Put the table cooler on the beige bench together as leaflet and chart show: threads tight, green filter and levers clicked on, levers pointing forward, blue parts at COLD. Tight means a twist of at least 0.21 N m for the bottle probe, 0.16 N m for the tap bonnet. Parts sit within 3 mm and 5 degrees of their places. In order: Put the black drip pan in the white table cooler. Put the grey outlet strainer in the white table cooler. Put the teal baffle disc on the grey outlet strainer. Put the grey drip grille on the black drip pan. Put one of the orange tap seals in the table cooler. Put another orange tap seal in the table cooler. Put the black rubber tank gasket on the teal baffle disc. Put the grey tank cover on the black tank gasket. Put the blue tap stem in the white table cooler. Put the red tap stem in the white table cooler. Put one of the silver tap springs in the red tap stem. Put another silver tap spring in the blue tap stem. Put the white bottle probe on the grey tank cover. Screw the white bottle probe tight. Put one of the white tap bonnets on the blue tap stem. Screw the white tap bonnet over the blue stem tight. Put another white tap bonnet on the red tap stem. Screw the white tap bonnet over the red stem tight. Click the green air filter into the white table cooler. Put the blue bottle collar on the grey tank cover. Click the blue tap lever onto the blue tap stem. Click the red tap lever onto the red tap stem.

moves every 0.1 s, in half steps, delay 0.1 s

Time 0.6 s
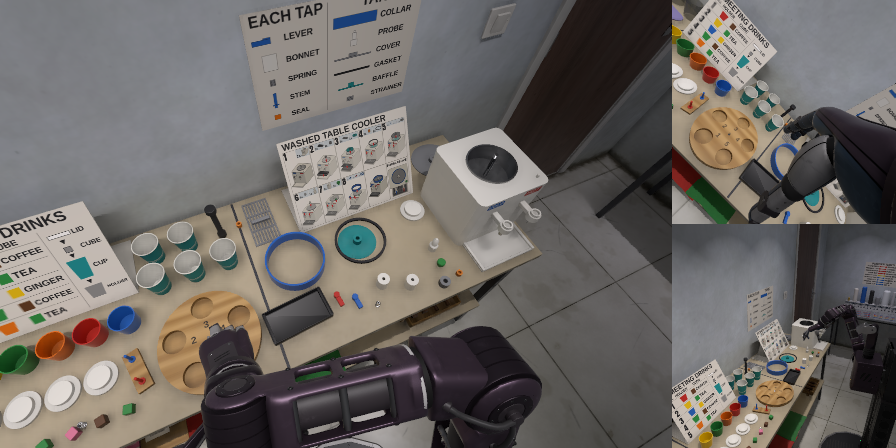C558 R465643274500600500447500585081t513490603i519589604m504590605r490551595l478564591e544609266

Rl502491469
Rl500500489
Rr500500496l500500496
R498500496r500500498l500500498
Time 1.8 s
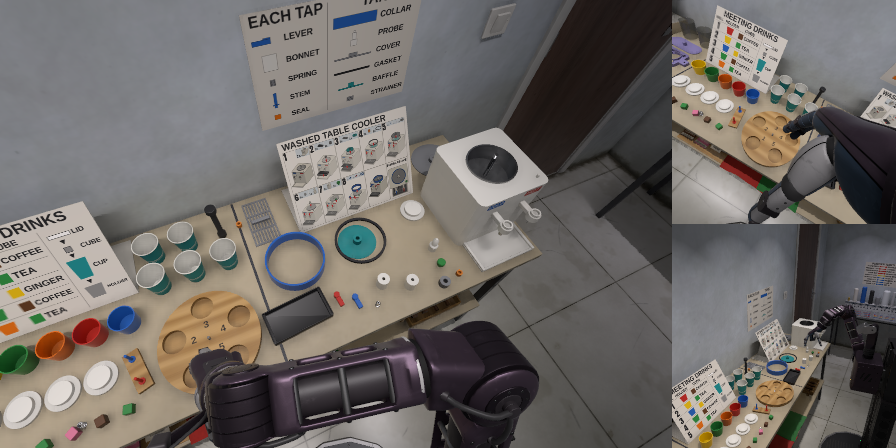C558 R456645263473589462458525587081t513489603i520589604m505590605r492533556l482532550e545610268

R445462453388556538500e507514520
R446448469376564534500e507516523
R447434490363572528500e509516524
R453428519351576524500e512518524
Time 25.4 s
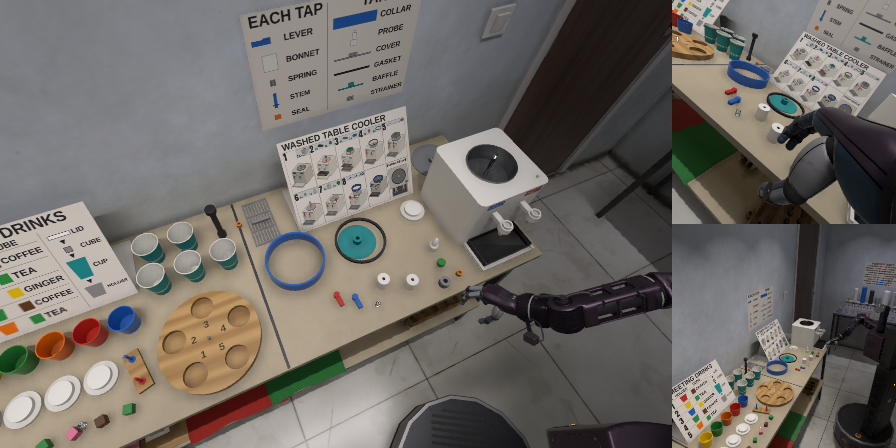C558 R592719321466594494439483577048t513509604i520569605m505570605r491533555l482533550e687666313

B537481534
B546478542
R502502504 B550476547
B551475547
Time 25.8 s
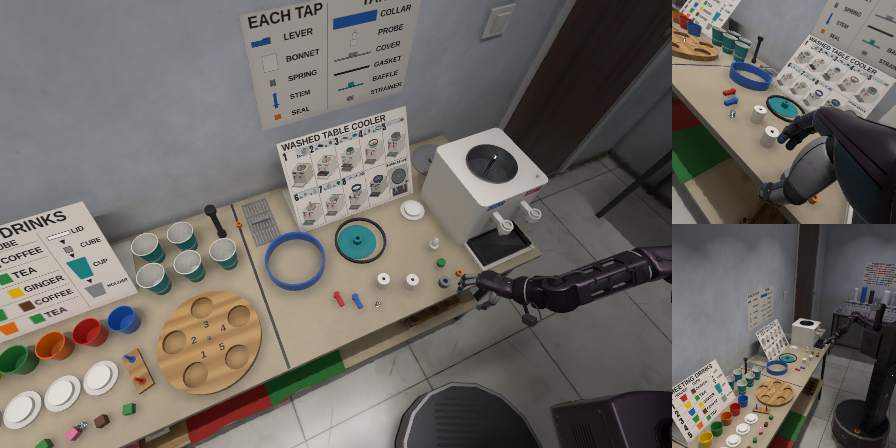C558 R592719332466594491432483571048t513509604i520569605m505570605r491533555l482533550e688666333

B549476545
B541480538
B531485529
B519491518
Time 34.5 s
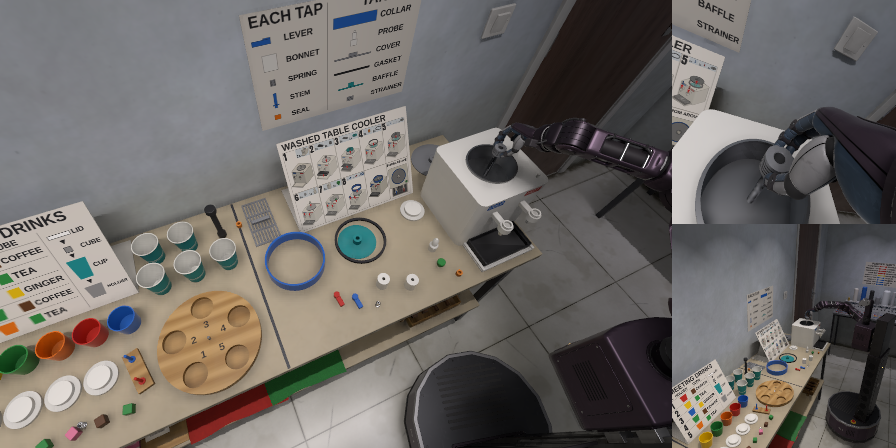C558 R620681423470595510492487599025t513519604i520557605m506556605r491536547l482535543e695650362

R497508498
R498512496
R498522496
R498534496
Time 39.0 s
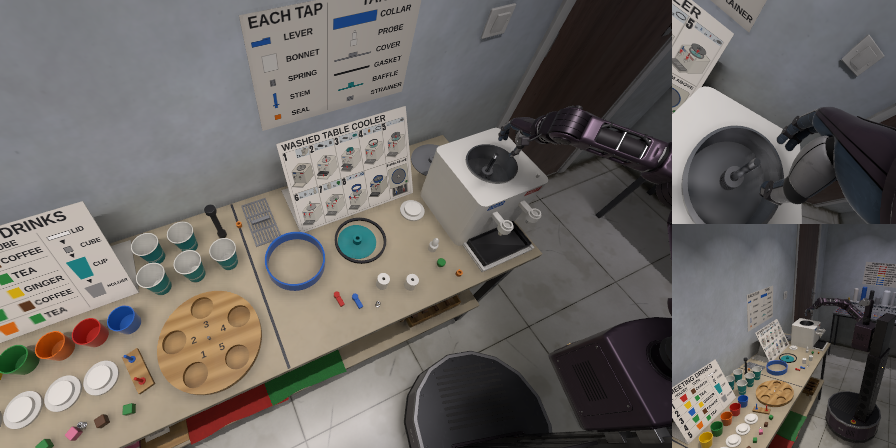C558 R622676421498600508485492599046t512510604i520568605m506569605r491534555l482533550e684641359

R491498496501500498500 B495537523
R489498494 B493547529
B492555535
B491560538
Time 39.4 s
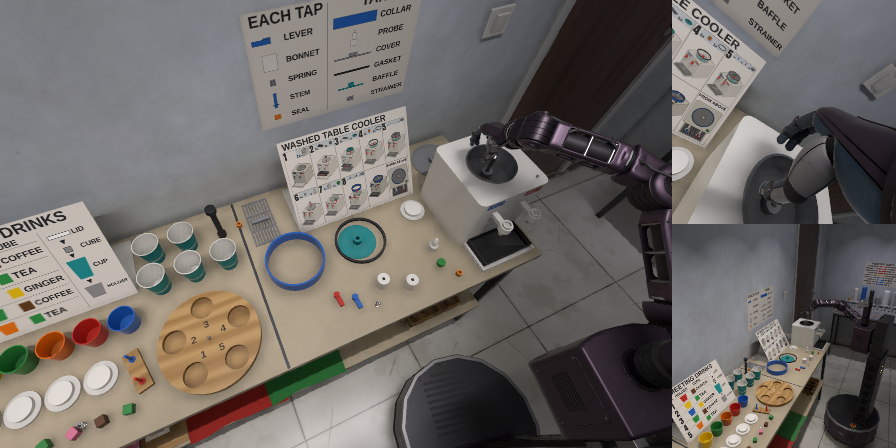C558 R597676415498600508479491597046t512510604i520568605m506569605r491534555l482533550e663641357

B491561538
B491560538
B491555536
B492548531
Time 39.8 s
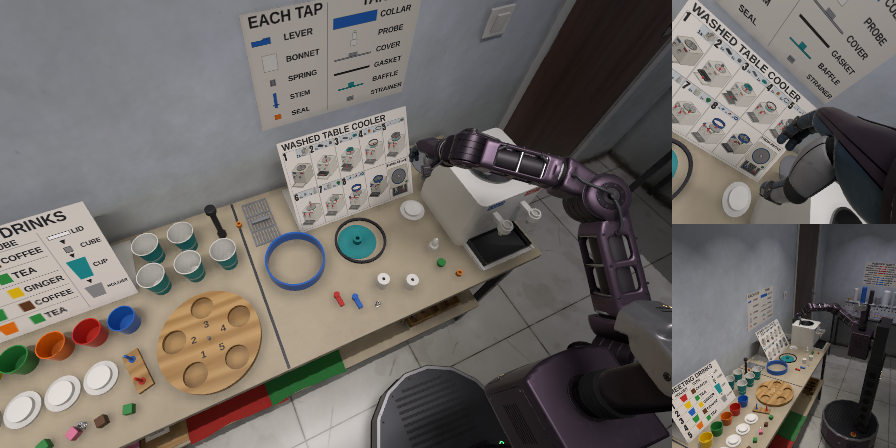C558 R554676399497600508467491594046t512510604i520568605m506569605r491534555l482533550e627641350

B494539524
B497528517
R506500502 B499515510
hold
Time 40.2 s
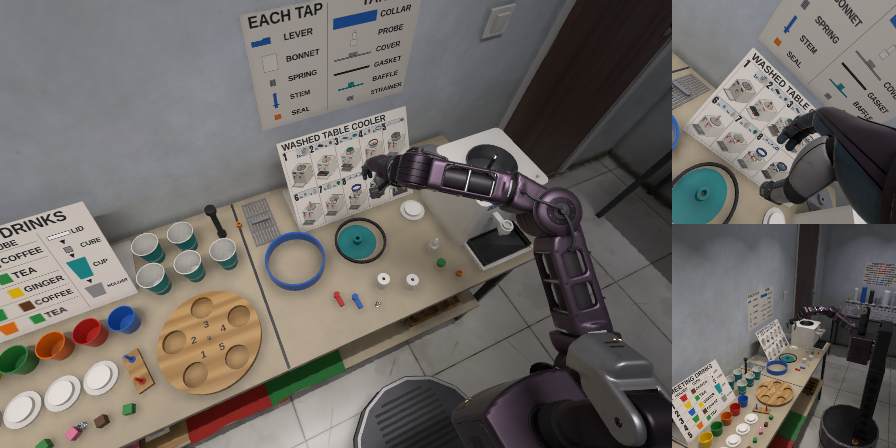C558 R527675386497600508460491591046t512510604i520568605m506569605r491534555l482533550e604641343

hold
hold
hold
hold
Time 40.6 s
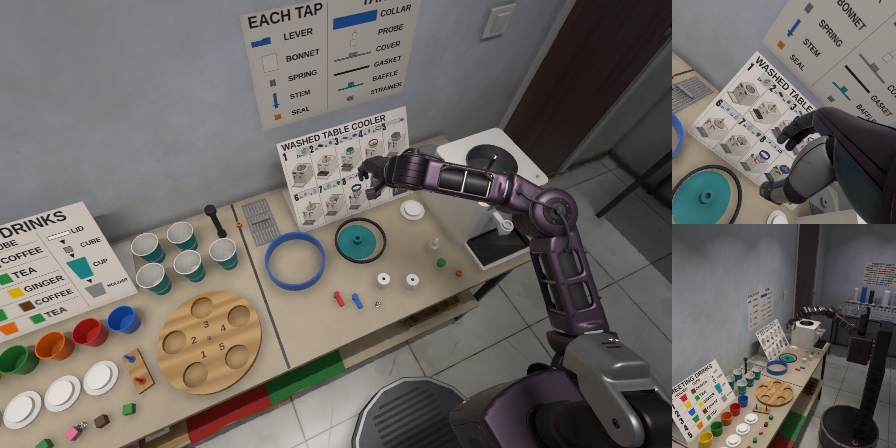C558 R526676386496600508460491591046t512510604i520568605m506569605r491534555l482533550e602641342

hold
hold
R498546499
R496594502
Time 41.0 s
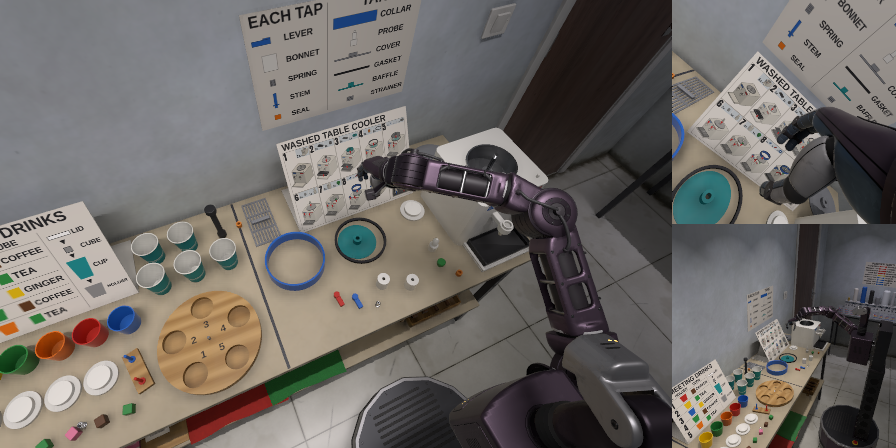C558 R526676386496600508460491591046t512510604i520568605m506569605r491534555l482533550e602641342

R498622506
R498622506e500550520
R496620502e495552516
R496620502e491556516
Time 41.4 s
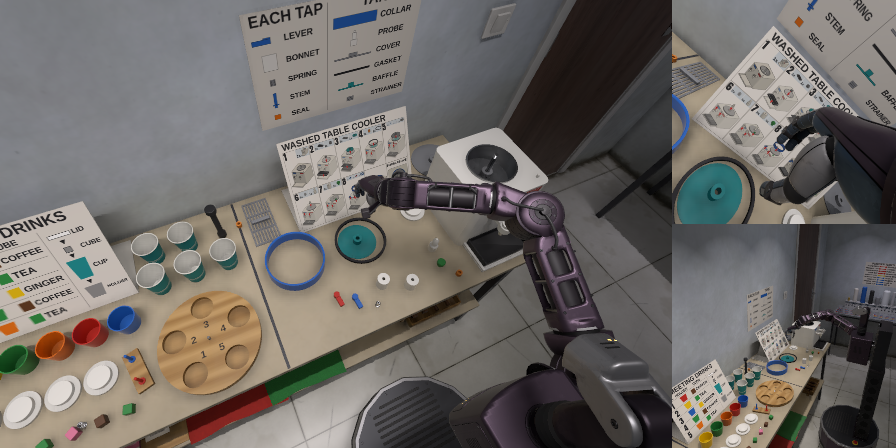C558 R525694387497600508460492591046t512510604i520568605m506569605r491534555l482533550e603651347

R495618504e490560513
R496616505e487564510
R499602502e487560507
R500580500e489548504
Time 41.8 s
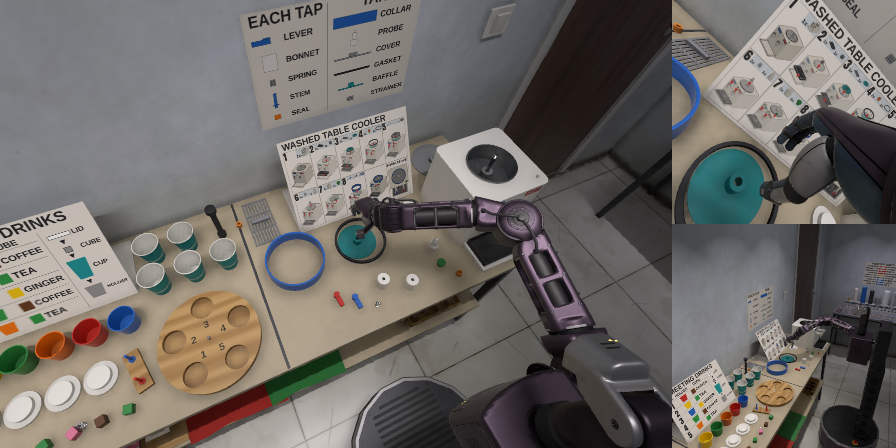C558 R525719388497600508460492591046t512510604i520568605m506569605r491534555l482533550e600663349

R498546499
hold
R500500497
hold
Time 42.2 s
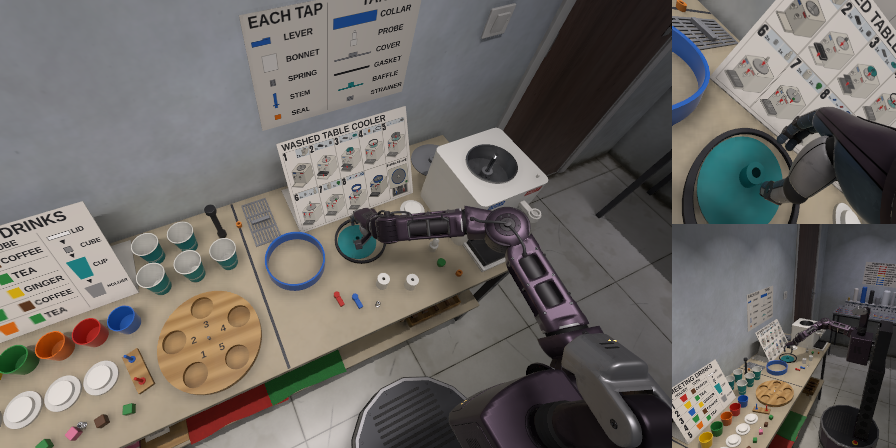C558 R525733388497600508460491591046t512510604i520568605m506569605r491534555l482533550e599669350

hold
hold
hold
R500498500
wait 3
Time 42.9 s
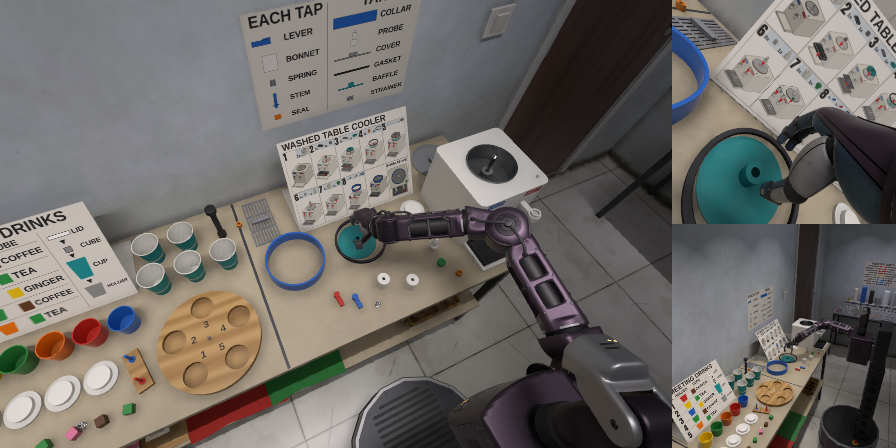C558 R525733389496600508460491591046t512510604i520568605m506569605r491534555l482533550e599669350

R497524498
R497546498500498500500
R497558498
R497552498
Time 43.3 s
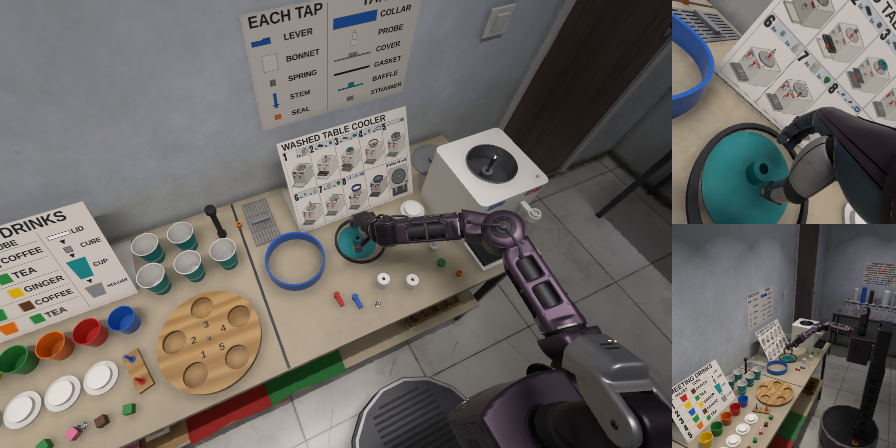C558 R524739389496600508459492591046t512510604i520568605m506569605r491534555l482533550e598672350

R498540496
R500526497
hold
hold
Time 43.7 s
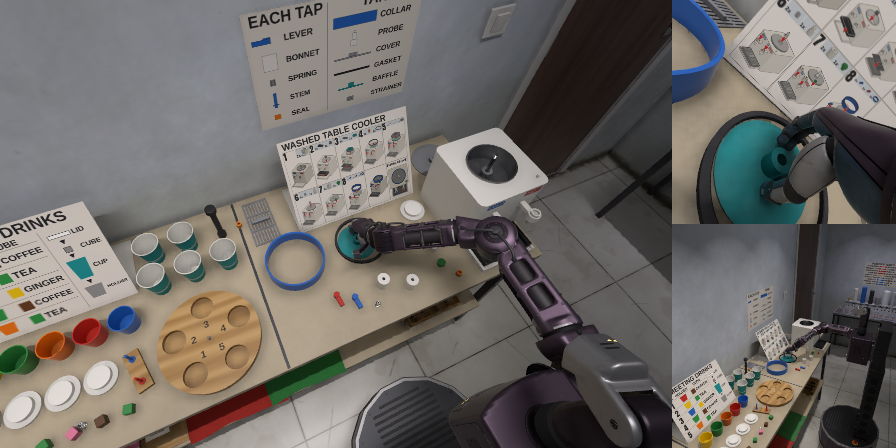C558 R524747388496600508459492591046t512510604i520568605m506569605r491534555l482533550e597678350

hold
Rt500505500i500495500m500495500
hold
Rt500505500i500495500m500495500
Rt500504500i500494500m500495500
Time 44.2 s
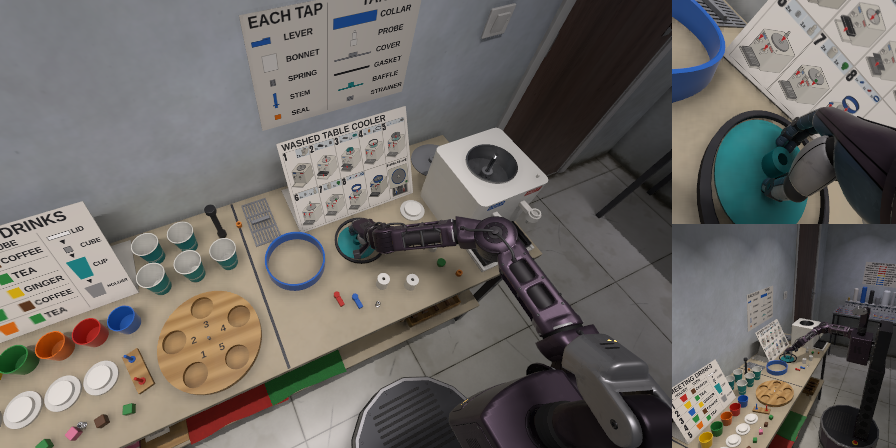C558 R524747388496600508459491591037t512514605i520564605m506564605r491534555l482533550e597679350

Rt500504500i500494500m500495500
Rt500504500i500494500m500495500
Rt500504500i500494500m500496500
Rt500504500i500494500m500496500
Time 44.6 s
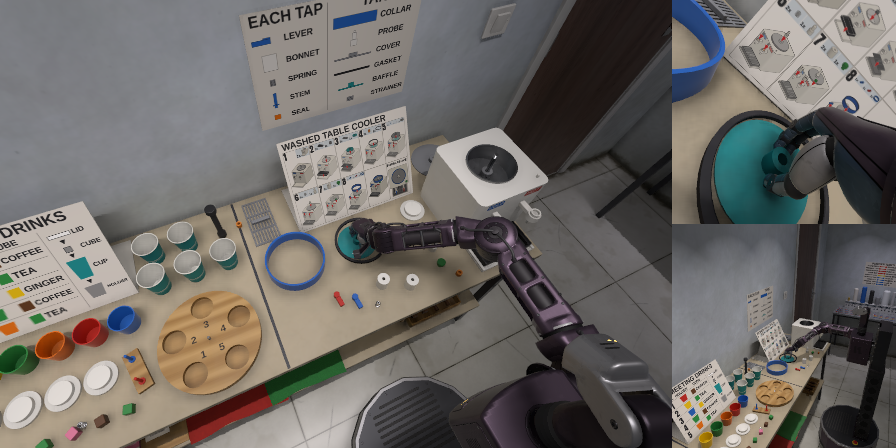C558 R524747388496600508459491591026t513519605i520557606m506558605r491534555l482533550e597679350

Rt500505500i499494500m500495500
Rt500500499i499499500
Rt500503499i499497499m499500500
Rt501510498i499494498m500498499r500500499l500500499
Rt502517496i499491497m500495497r500500497l500500498
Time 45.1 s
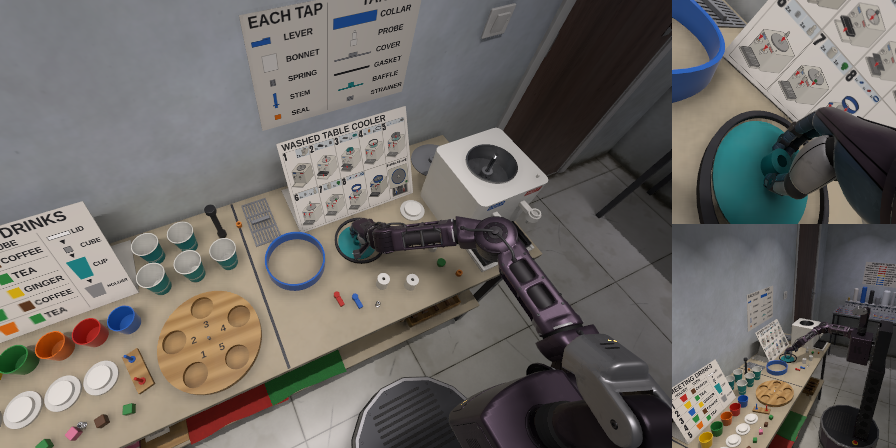C558 R524747388496600508459491591023t512519604i520554606m505555605r491534555l482533550e597679350

Rt502518495i499491497m500494497l501500498
Ri499490497l501500498
Rt501514497i499491498m500495499r500500498l501501498
Rt501513497r500500498
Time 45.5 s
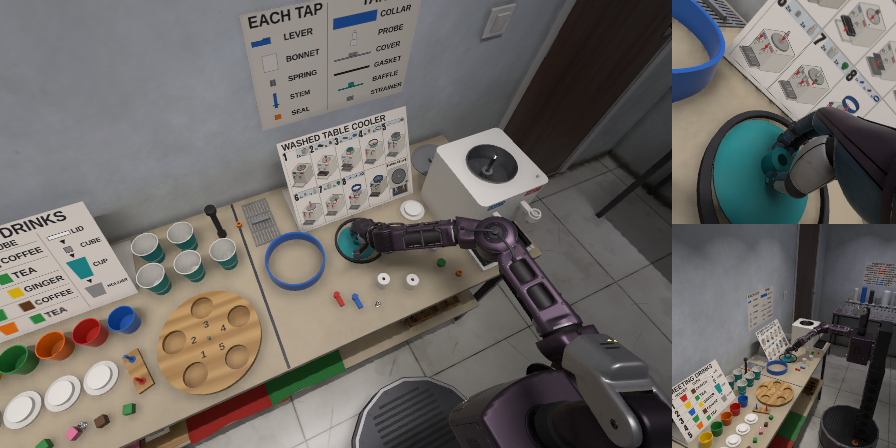C558 R524747388496600508459492591020t512521604i521554606m505554604r492534552l483533547e597679350

Rr500500498l500500498
Rt502513497m499495498r500500498l500500498
hold
R500488497r500501498l500501498e500486500
R500470497e502478501
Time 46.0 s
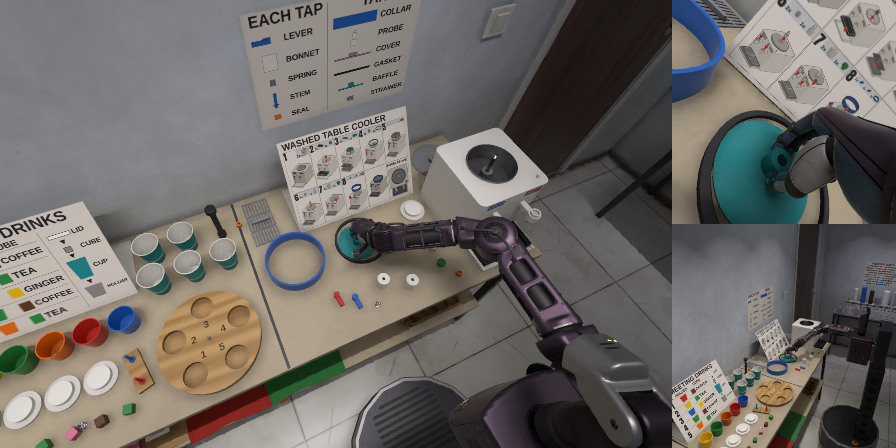C558 R524747388496600508459491591020t512521604i521553606m505554605r492534550l482533545e597679350

R498444499e504460501
R500424500
R500404497r500501499l500501499
R500392497
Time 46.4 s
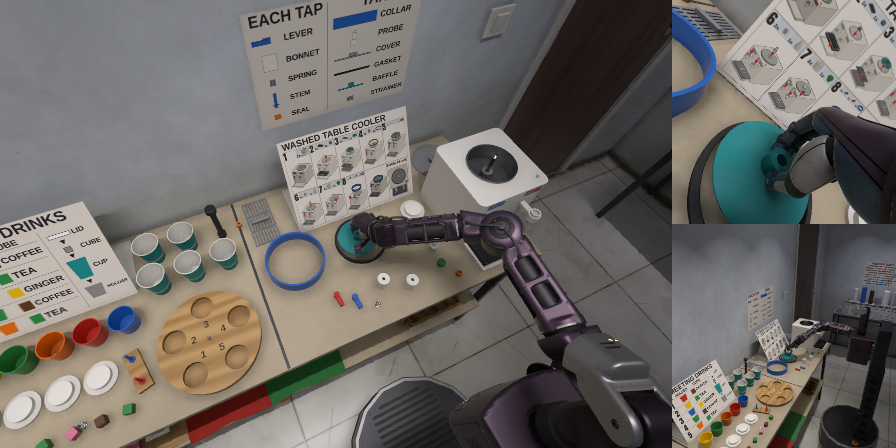C558 R524737389496600508459491591020t512521604i521553606m505554605r492534548l482534543e598671350

R500386497
R501384498t502515496i498491497r500501499e510436490
R503386500t502514497e510438487
R509386502e513442487
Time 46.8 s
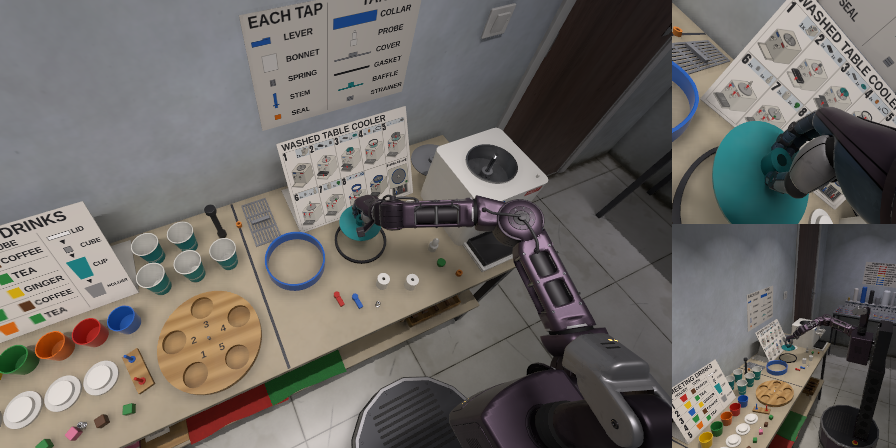C558 R524715389496600508459491591020t512521604i521553606m505554605r492535547l482535542e601659349

R525390507e526450489
R545398514e539454492
R563412523
R578428529
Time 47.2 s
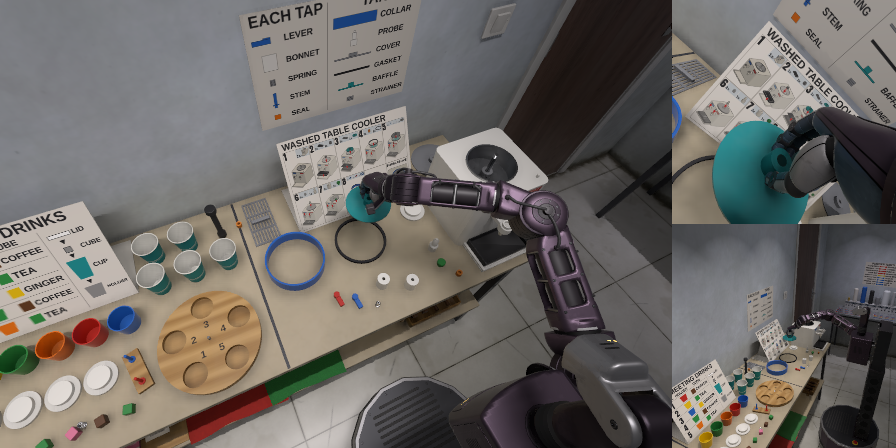C558 R529692390496600508459491591020t512521605i521553606m505554605r492536547l482535542e607649347

R591448532
R599466535
R603476536e582498498
R605484537e580502494
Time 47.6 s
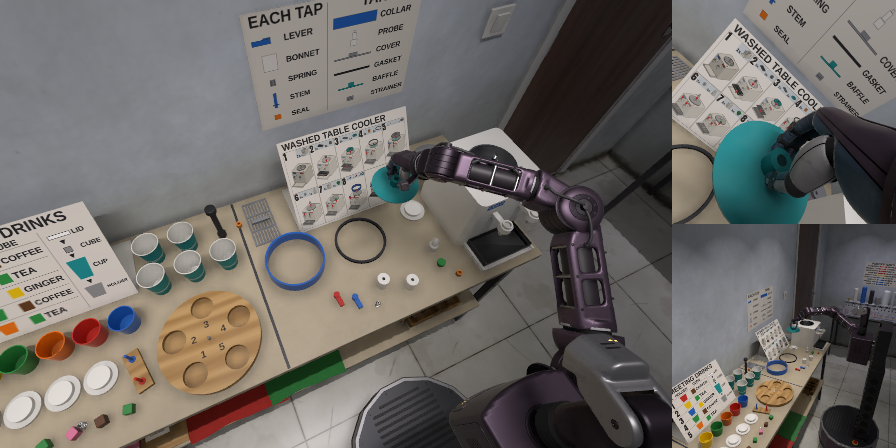C558 R545682396496600508459491591020t512521605i521553606m505554605r492536547l482535542e622646347

R603486536e574508491
R605486537m500496498e570512491
R605486537
R605486537t503515496i498491497
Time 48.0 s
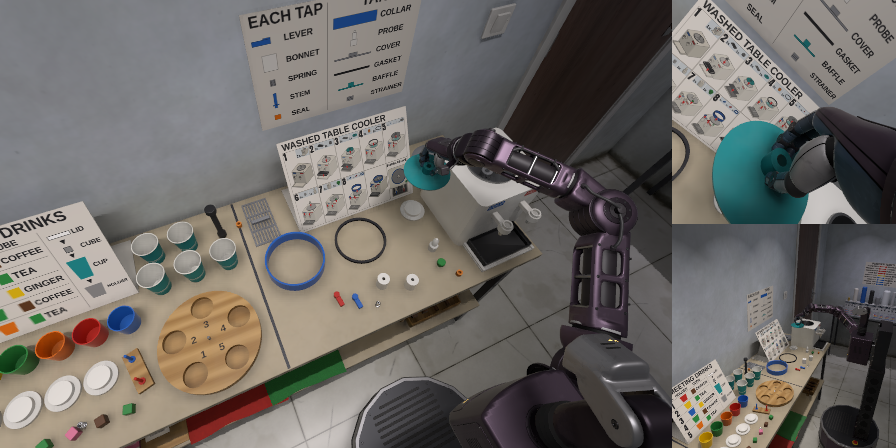C558 R569678405496600508459491591020t512521605i521553606m505554605r492536547l482535542e637647345

R605486537t503517495i498490496m500495498
R605486537t503519494i498489496
R605486537m500494498
R603486536i497488496e533508487
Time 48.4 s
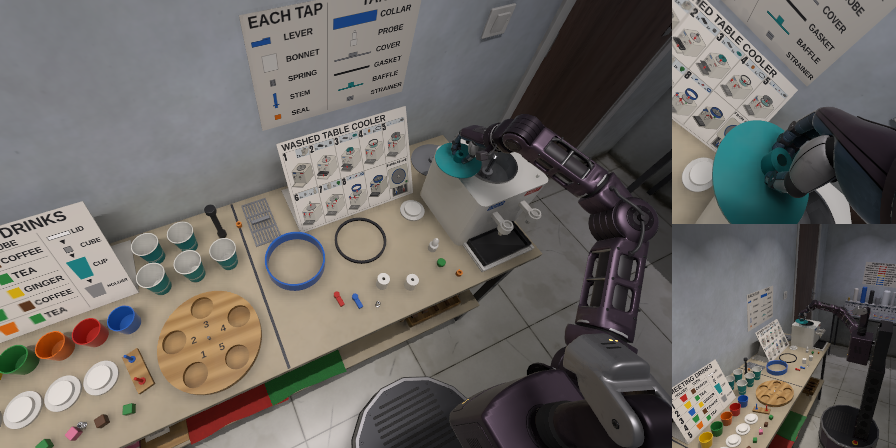C558 R591676414496600508459491591020t513521604i521554606m505554604r492536547l482535542e649651343

R603488536e526506489
R597490534e518508493
R571510526
R542530514501502498500
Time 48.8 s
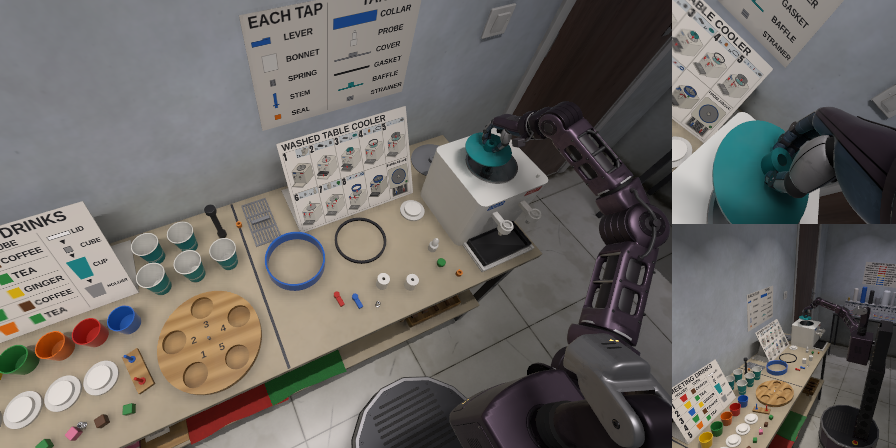C558 R612673421496600508459491591020t513521604i519554606m505554605r492536547l482535542e654652341

R516528505
Rt501513497i499490497m500497499
R500500497
hold
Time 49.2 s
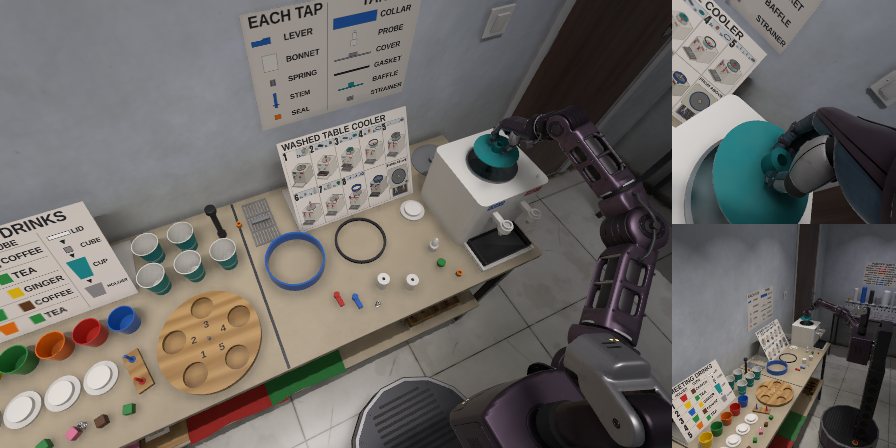C558 R618678424496600508459491591020t513521604i520554606m505554605r492536547l482535542e656655341

Ri499491497
R502500497499500502500
R510504497496500502500
R512508497
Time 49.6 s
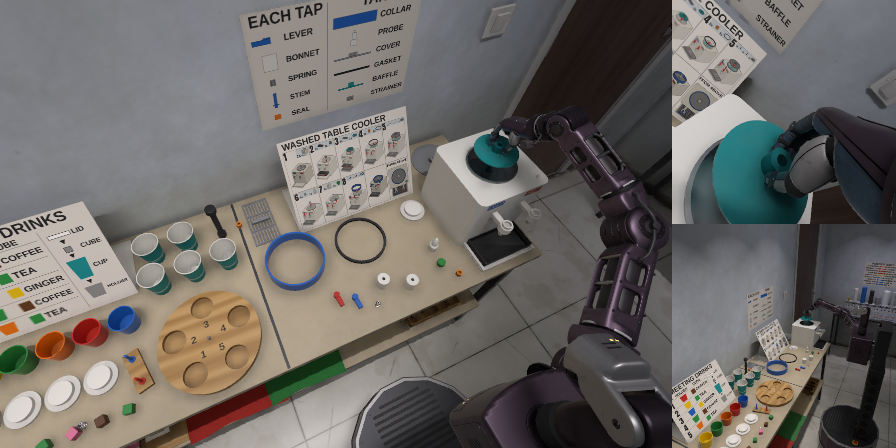C558 R618678424496600508459491591020t512521605i520553606m505554605r492536547l482535542e656655341

R507508498
R500504497
hold
R498500496
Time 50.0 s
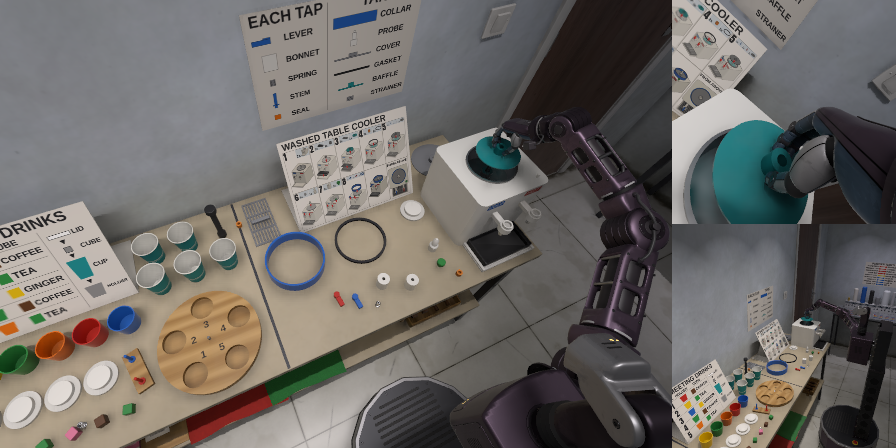C558 R620680424496600506459493591020t512521605i520553605m505554605r492536547l482535542e657656341

hold
hold
R497500498498500499500
R497502498
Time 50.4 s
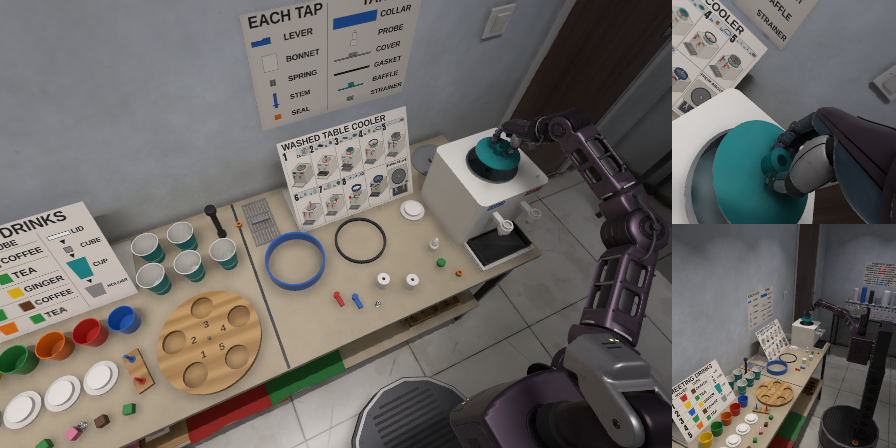C558 R620680424496600506459493591020t512521605i520553605m505554605r492536547l482535542e657656341

R497506498
R500510497
R500526497
R500540497
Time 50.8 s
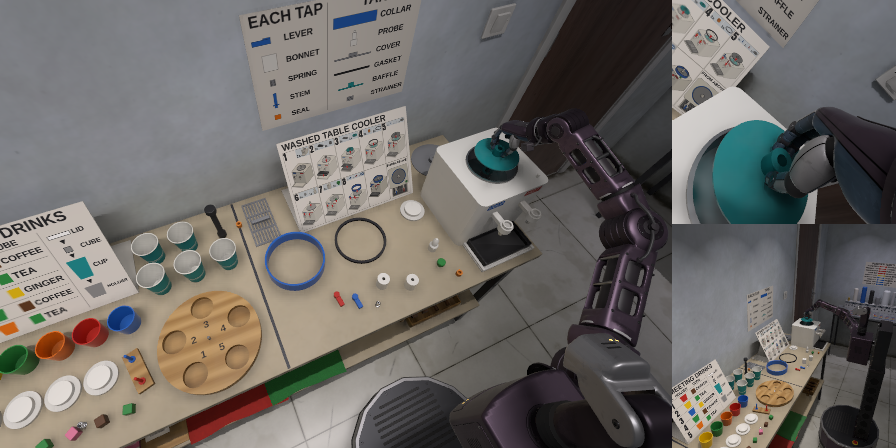C558 R619682424496600505459494591020t512521605i520553605m505554605r492536547l482535542e657657341

R500550497
R500552497
R498548496
R498542496
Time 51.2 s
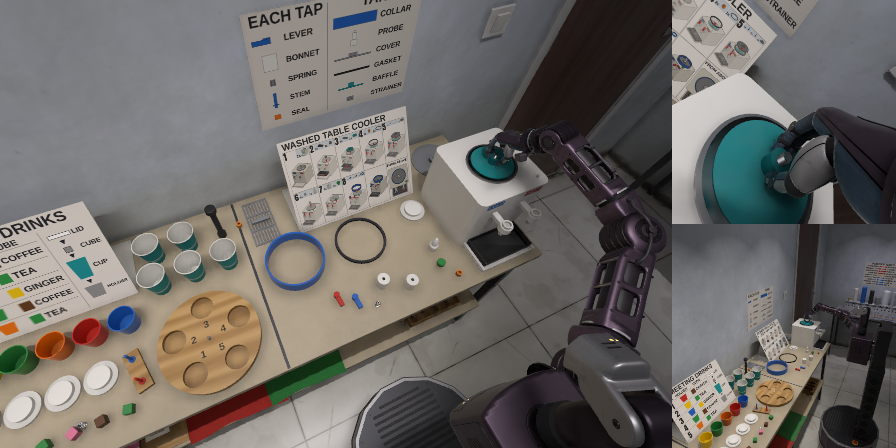C558 R620692424496600505459494591020t512521605i520553605m505554605r492536547l482535542e659661341

R500528497e506508499
R498516499e502498497
R498506499e500498500
hold
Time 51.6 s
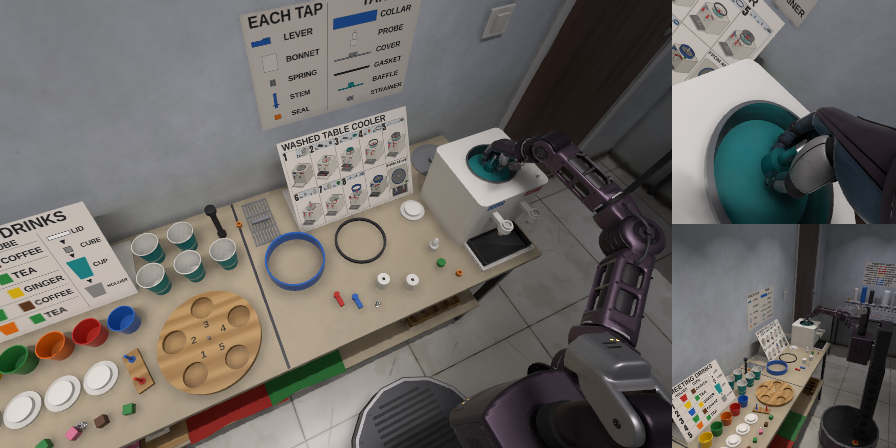C558 R620698424496600505459494591020t512521605i520553605m505554605r492536547l482535542e660663341

hold
hold
Rt500507499i499496499m500498500
Rt500499500i500499500m500499500
Rt500498500i500502500m500502500
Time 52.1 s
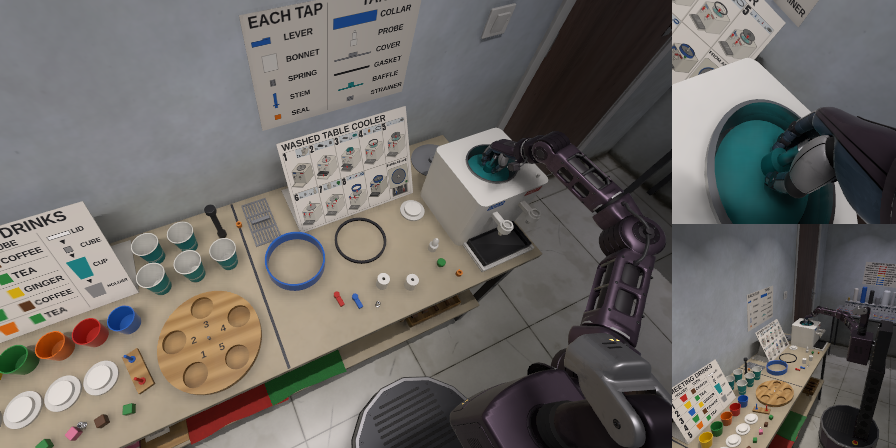C558 R619699424496600505459494591021t512520605i520554606m505554605r492536547l482535542e660663341

Rt500496500i500504500m500504500
R498500496t501491500i500513500m500511500r500500501l500500501
Rt501493500i500511500r500497503l500498504
Rt501497499i500506499r500498505l500499503
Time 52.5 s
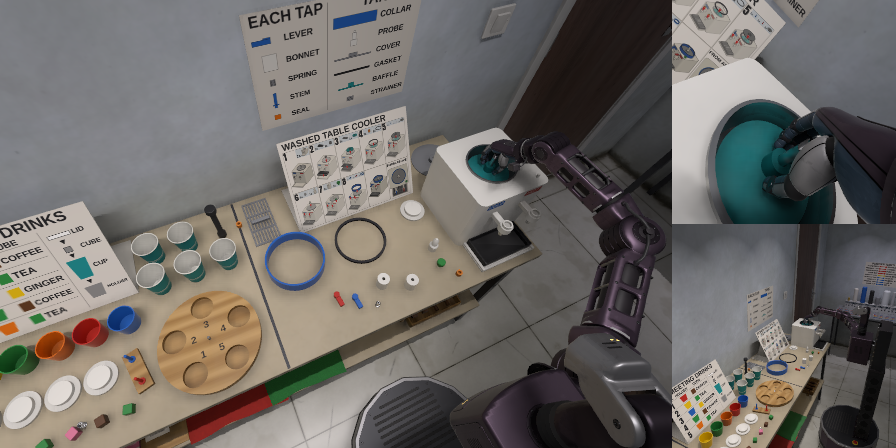C558 R619699424496600505459494591036t512514605i521563606m505562605r492536547l482535543e660663341

Rr500499503l501499505
Rt500501500r500500502
Rr500500502l500499503
hold
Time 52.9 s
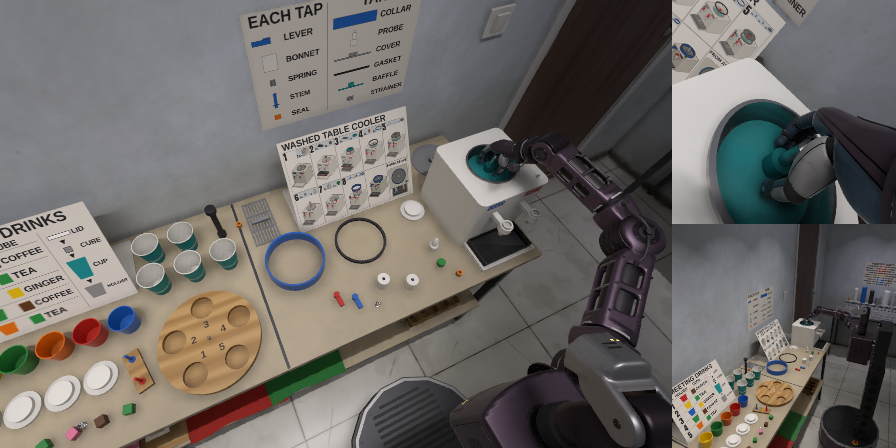C558 R619699424496600505459494591040t513513604i520565605m505565605r492534552l482533549e661663341

Rr500500502l500500501
hold
Rr500500502
hold
R500496497
R500486497
R500472497
R498454499
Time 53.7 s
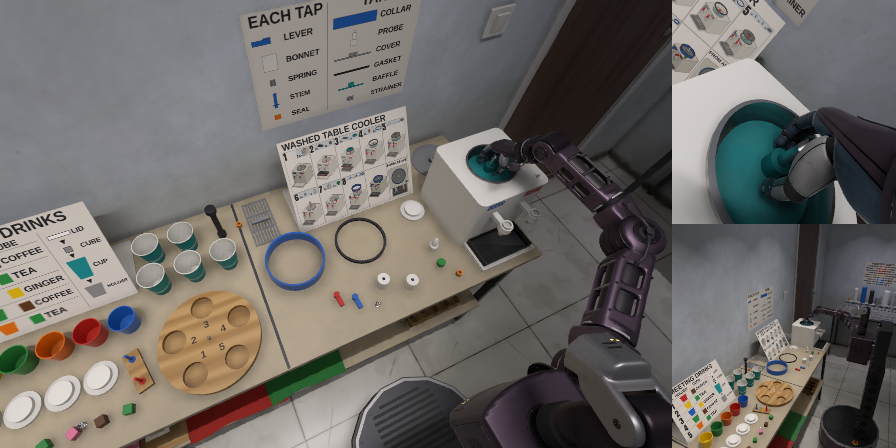C558 R620698424496600505459493591040t513513605i520565605m505565605r492534555l482533550e661663341

R497438498
R497428498
R500430497
R500452497
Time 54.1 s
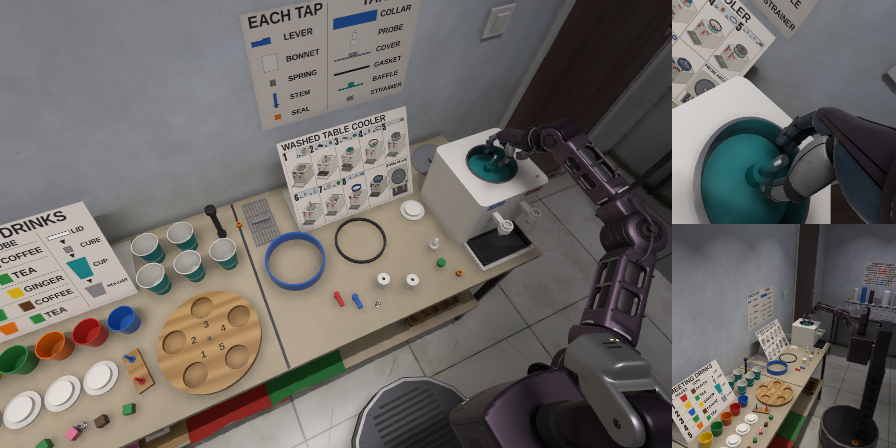C558 R619689424496600505459493591040t513513605i520565605m505565605r492534555l482533550e658659341

hold
hold
hold
Ri499501501
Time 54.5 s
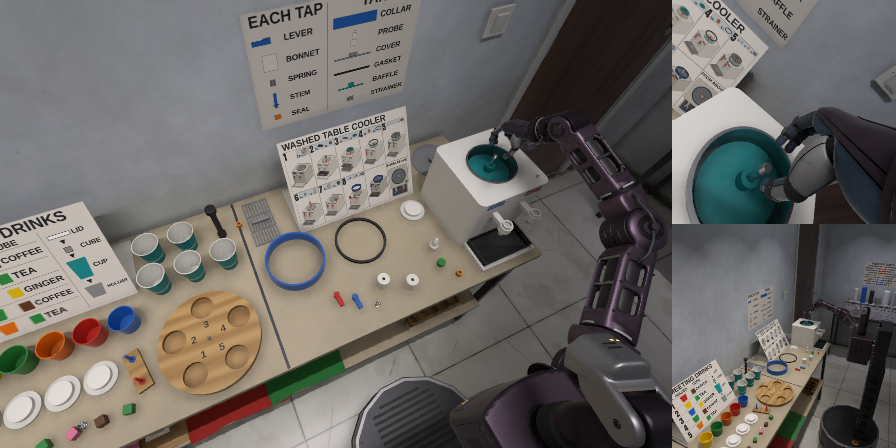C558 R620681424496600505459494591040t513513605i520566605m505565605r492534555l482533550e657657341

Rt500495501i498507502m499492497
Rt500486501i496515501m499479483
Rt500480499i495519498m500474468
Rt500483498i495515497m501482465
Ri496508498m501493477
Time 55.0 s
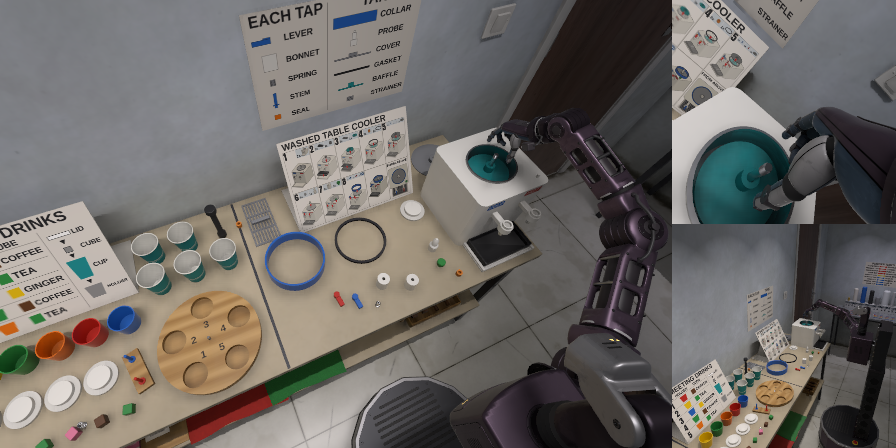C558 R620681424496600505459494591053t513496605i516584605m504540580r492534555l482533550e657657341

Ri498503499
Rm500500496
Rm500500498
R491480488501506498500t500511501i500490501
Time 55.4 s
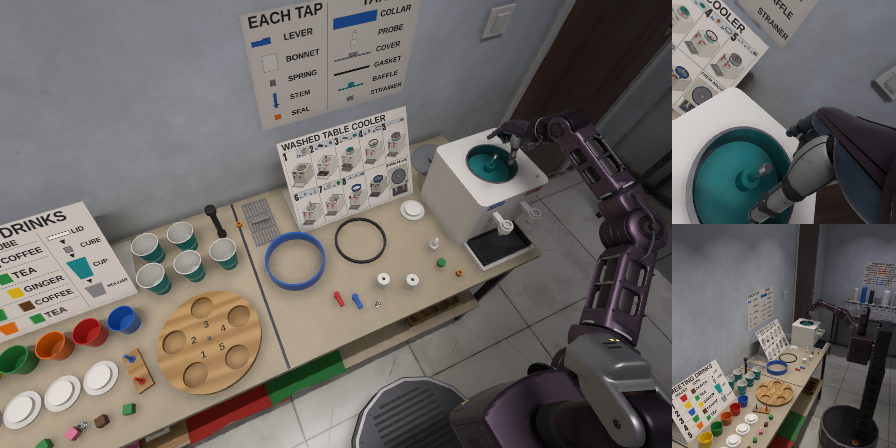C558 R620681424496600505459494591059t513490603i513587605m505537563r492534555l482533550e657657341

R476448472502516494500i500488501
R456450446503522492500t500514500i500488500e508464483
R434492422503526492500t500511500i500490500e519476479
R423536406502526494500t500512500i500489500e521490483
